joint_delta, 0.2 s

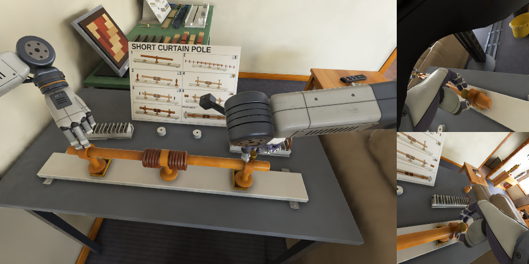R joints 98 28 -98 125 67 -108 131, 453 -99 156, 0 0 -100, 79 -61 0, 30, tips 15 24 124, 24 69 125, 6 69 125, -10 41 62, -22 40 56. L joints 79 65 -74 87 120 -109 -107, 451 368 157, 0 0 -100, 70 71 0, 29, tips 15 -25 124, 23 -69 125, 6 -69 125, -10 -41 63, -22 -39 58. Torso joints 628. Base. Camera 131 8 559, 69 7 -73, 10 -100 0

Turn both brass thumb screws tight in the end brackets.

R534608465577409701212501t500501500i500500500m500500500r500500501l500500501 L471591520567528682733499t499500500i500500500m500501500r500500502l501499502 B500500500
